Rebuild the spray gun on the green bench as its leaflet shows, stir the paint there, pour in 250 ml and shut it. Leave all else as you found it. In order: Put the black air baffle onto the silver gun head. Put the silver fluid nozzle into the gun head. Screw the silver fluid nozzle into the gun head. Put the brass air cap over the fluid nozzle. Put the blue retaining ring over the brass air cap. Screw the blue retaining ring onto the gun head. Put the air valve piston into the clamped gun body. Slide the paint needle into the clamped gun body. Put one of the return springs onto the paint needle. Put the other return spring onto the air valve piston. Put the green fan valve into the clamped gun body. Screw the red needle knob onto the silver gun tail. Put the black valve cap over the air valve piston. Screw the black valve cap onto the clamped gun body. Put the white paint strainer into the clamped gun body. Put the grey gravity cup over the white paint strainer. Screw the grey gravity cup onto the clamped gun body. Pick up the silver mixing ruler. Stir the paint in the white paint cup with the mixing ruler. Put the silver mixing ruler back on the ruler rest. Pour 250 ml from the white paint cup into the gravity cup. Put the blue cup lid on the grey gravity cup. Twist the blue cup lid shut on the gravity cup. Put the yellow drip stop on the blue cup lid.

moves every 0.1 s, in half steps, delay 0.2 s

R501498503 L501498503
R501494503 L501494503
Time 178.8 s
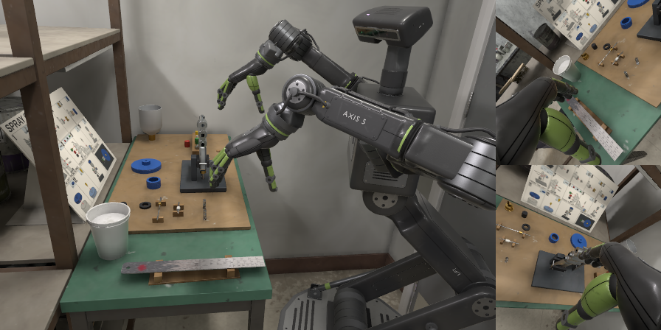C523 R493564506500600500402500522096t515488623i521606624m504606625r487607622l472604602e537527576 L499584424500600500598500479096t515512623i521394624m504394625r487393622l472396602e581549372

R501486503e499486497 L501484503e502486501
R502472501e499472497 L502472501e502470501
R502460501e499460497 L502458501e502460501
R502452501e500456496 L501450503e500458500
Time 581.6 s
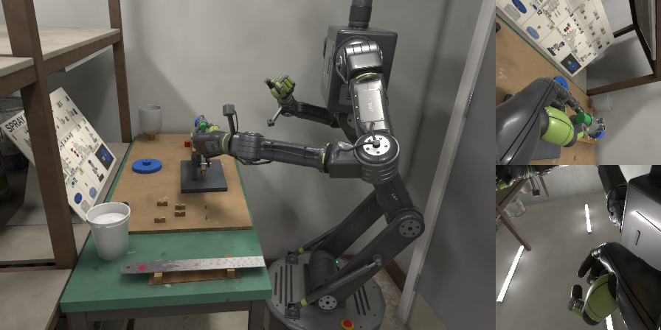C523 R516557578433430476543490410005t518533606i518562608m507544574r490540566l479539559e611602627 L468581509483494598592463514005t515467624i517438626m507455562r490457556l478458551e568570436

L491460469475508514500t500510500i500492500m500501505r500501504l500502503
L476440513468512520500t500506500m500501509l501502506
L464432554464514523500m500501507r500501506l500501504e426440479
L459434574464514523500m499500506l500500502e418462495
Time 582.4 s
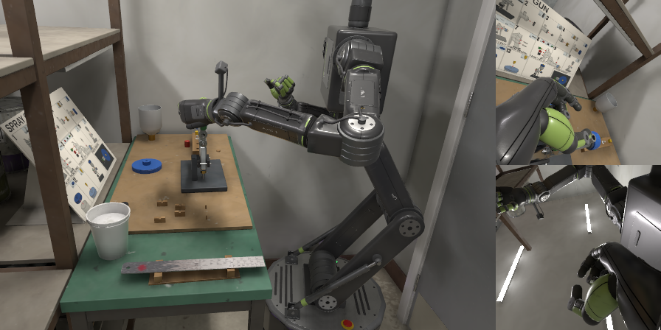C523 R516557578433430476543490410005t518533606i518562608m507544574r490540566l479539559e611602627 L460565513494526596599488509019t515477624i515429625m506457573r490460564l478460557e554560433

L457464615455526527500
L459478620453528528500
L464496618451530527500l500501501
L471512613453534528500
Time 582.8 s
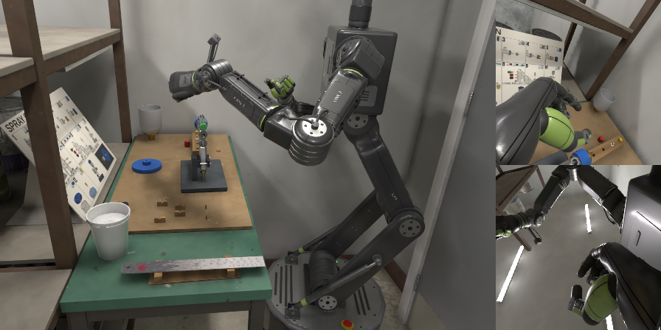C523 R516557577433430476543490410005t518533606i518562608m507544574r490540566l479539559e611602627 L452558533501553585600506495019t515477625i515429625m507457574r490460566l479460559e530565446

L479530606454536526500
L486546600454538524500
L491562596457540523500
L497578592458542522500
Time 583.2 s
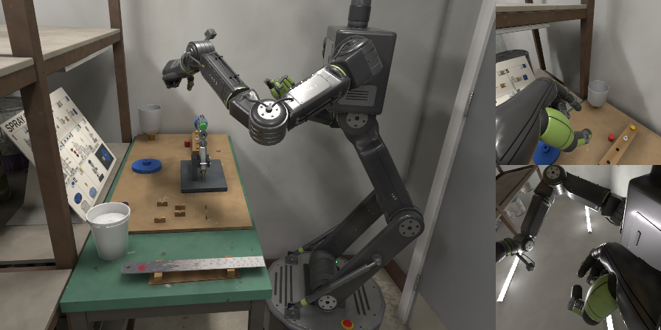C523 R515557578433430476543490410005t518533606i518562608m507544574r490540566l479539559e611602627 L445560553506577564594518470019t515477625i515429625m507457574r490460566l479461559e509561466

L504590587461544521500
L509600580463546520500
L510604574466544514500
L513604569470540512500
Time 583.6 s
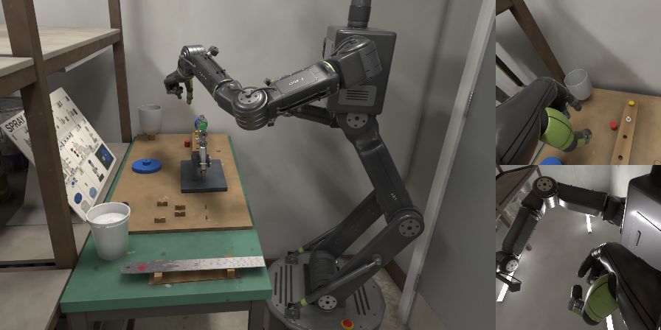C523 R515557578433430476543490410005t518533606i518562608m507544574r490540566l479539559e611602627 L443576572506594534577517438019t515477625i515429625m507457574r490460566l479461559e500559485

L512592562477534511500
L506576550483526507500
L501556538489516504500
L497540528495510502500
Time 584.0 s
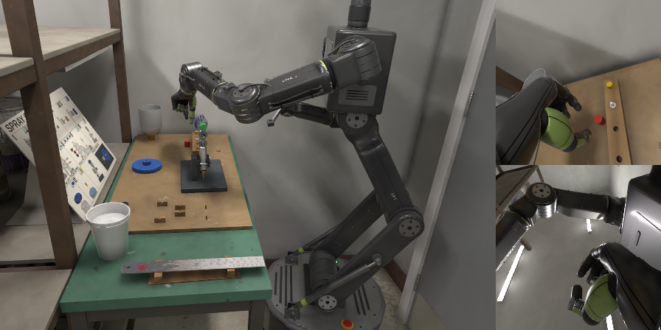C523 R515557578433430476543490410005t518533606i518562608m507544574r490540566l479539559e611602627 L444600588502600506549504413019t515477625i515429625m507457574r490460566l479461559e498561503

L498524517
L499508506499502502500
L501500498
hold
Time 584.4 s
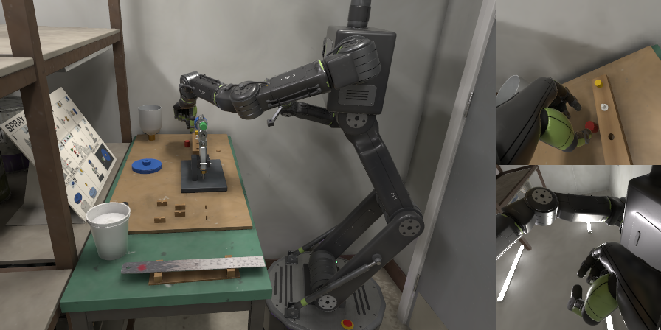C523 R515557578433430476543490410005t518533606i518562608m507544574r490540566l479539559e611602627 L443610594501600501541500409019t515477625i515429625m507457574r490460566l479461559e499561514

hold
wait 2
L504496497
L503496495
hold
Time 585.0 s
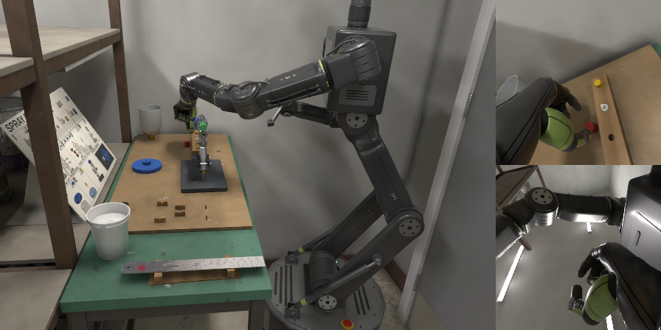C523 R515557578433430476543490410005t518533606i518562608m507544574r490540566l479539559e611602627 L443610594501600500541500409019t515477625i515429625m507457574r490460566l479461559e499561515

hold
hold
L496510498
L490524497499498502500
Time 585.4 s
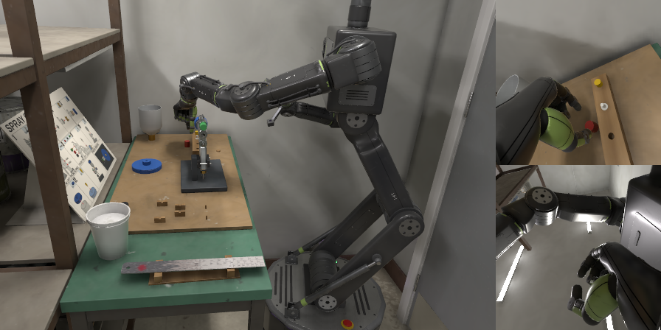C523 R515557578433430476543490410005t518533606i518562608m507544574r490540566l479539559e611602627 L443610594501600500541500409019t515477625i515429625m507457574r490460566l479461559e499561514

L488536496499496502500
L488540496
L493538496499498502500e503500513
L499532497e499496506
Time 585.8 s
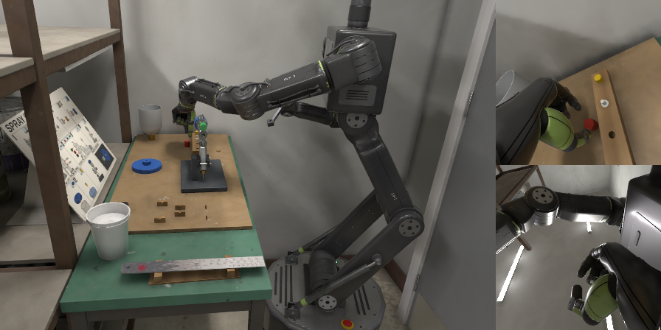C523 R515557578433430476543490410005t518533606i518562608m507544574r490540566l479539559e611602627 L441615594500600500542500409019t515477625i515429625m507457574r490460566l479461559e500562516

L501524498e500498504
L503518499e502500505
Le501500503
L501500498
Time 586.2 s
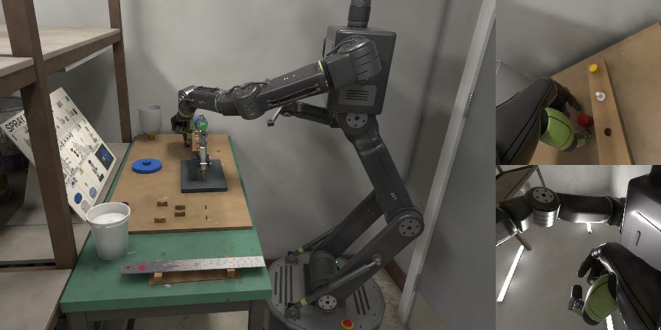C523 R515557578433430476543490410005t518533606i518562608m507544574r490540566l479539559e611602627 L440623593499600499543499410019t515477625i515429625m507457574r490460566l479461559e500563518

hold
hold
Lt500494500i499505500
L503498499
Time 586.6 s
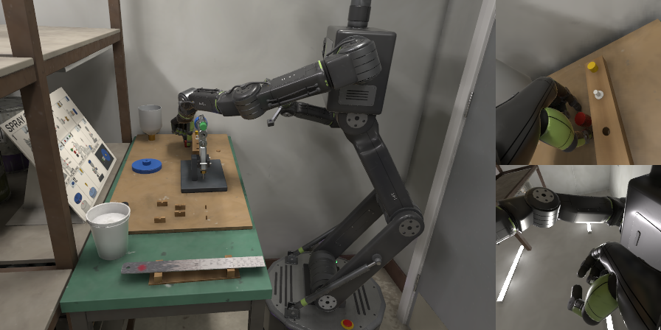C523 R515557578433430476543490410005t518533606i518562608m507544574r490540566l479539559e611602627 L440624593499600499543500410019t515477625i515429625m507457574r490460566l479461559e501563519

Lt500494500i500505500
Lt500495500i501505500
Lt500495500i501505500
Lt500495500i500505500
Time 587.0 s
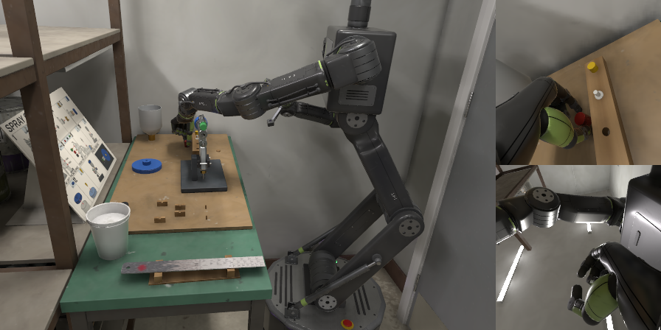C523 R515557578433430476543490410005t518533606i518562608m507544574r490540566l479539559e611602627 L440624593499600499543500410011t515471625i515434625m507457574r490460566l479461559e501563519

Lt500495499i500505499
Lt502487496i502513496m500500498r500500498l500499498
Lt503479492i504520492m500500497r500500497l501500497
Lt503477491i504522491m500500497l501499497
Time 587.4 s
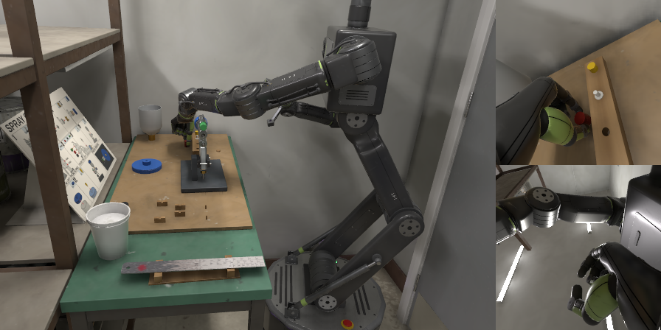C523 R516557578433430476543490410005t518533606i518562608m507544574r490540566l479539559e611602627 L440624593499600499543500410007t515469625i515437626m507457574r490460566l479461559e501563519

Lt502476491i503523491m500500497r500500497l501499498
Lm500500497r500500497l500500498
L501494498m500500497r500500497l500500498
L501476498m500500497r500500497l500500498
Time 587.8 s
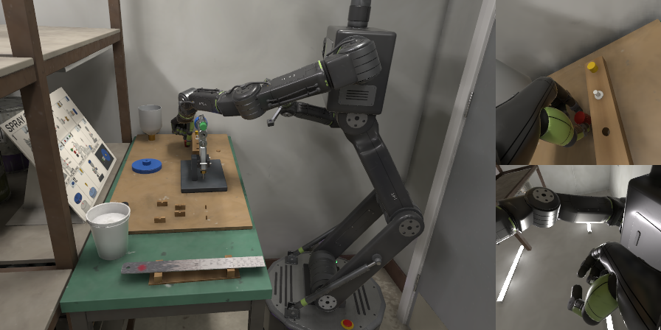C523 R515557578433430476543490410005t518533606i518562608m507544574r490540566l479539559e611602627 L440624593499600499543499410005t515467624i515438625m507457570r490460562l479460556e501563519

L500454496503498499500
L498434486512490493500m500500497r500499497l500499498
L495420469523480485500
L493406447533474478500e491492411
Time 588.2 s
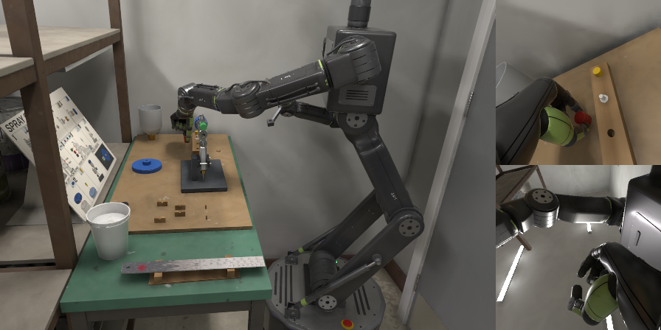C523 R515557578433430476543490410005t518533606i518562608m507544574r490540566l479539559e611602627 L440618593500600501544501410005t515467624i515438625m507457566r490460559l479460554e500561517

L493400429537470476500m500499498r499499499l500499498
L492400418537470474500
L493406414537470474500
L496410409537470474500m500499499r500499499
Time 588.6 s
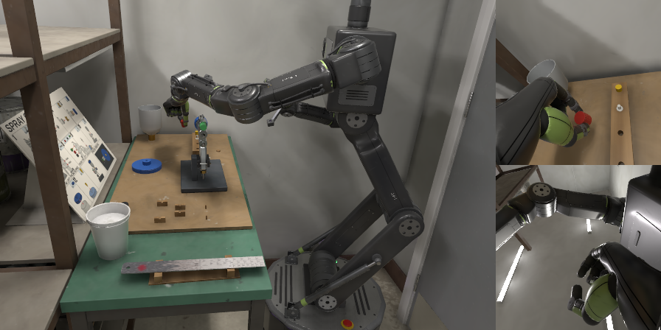C523 R515557578433430476543490410005t518533606i518562608m507544574r490540566l479539559e611602627 L439598582513596526562513423006t515467624i515438625m507456564r490458557l478458551e498560499

L498416405535470475500
L500422400535470475500e534498408
L504428397537470474500
L507434392537470474500
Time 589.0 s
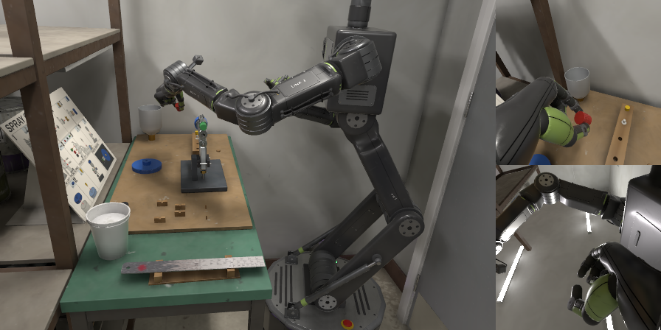C523 R515557578433430476543490410005t518533606i518562608m507544574r490540566l479539559e611602627 L438579564520582554580518443006t515467624i515438625m507455562r490458556l478458551e503561478

L513442388537470474500
L519454385537470474500
L525466383537470474500e579500416
L532482382537470476500
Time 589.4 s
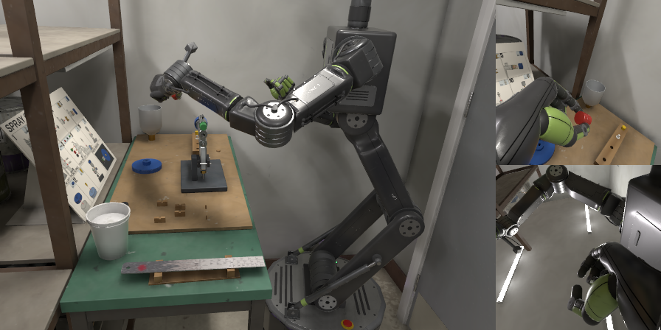C523 R515557577433430476543490410005t518533606i518562608m507544574r490540566l479539559e611603627 L440565541518559579594514468006t515467624i515438625m507455562r490458556l478458550e514561459

L541498382537470476500
L550518391534472477500
L554534400532474480500e606488443
L554546417527478482500e596488458
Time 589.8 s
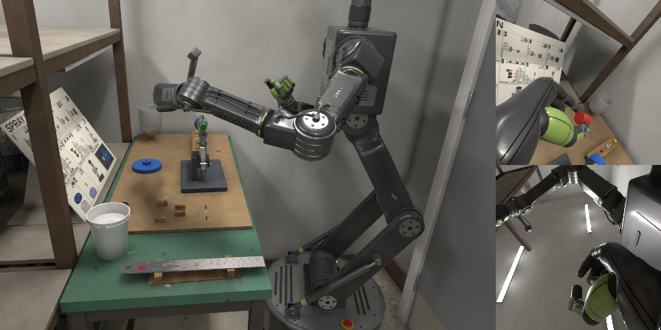C523 R515557577433430475543490410005t518533606i518562608m507544574r490540566l479539559e611602627 L447562516507533594600501493006t515467624i515438625m507455562r490458556l478458550e534561442

L552554432523482485500e586500475
L553564442521484486500e580520491
L558578451521484486500e588550508
L557582466520484487500e587574527
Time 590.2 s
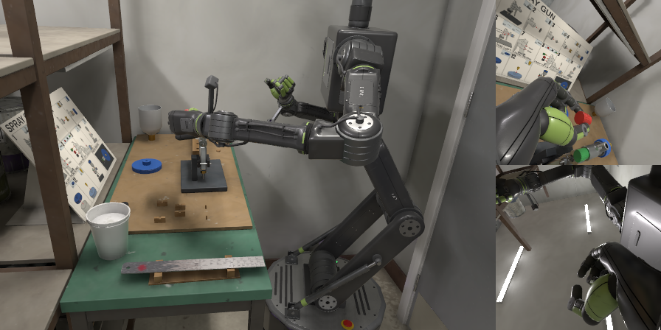C523 R516557577433430475543490410005t518533606i518562608m507544574r490540566l479539559e611602627 L458571499494514599599487508006t515467624i515438625m507455562r490458556l478458550e555559432

L546570496516486490500e568574538
L529550523512490493500e540554533
L509526536t501477491r500499500e511528519
L499510533502498496500e496512507
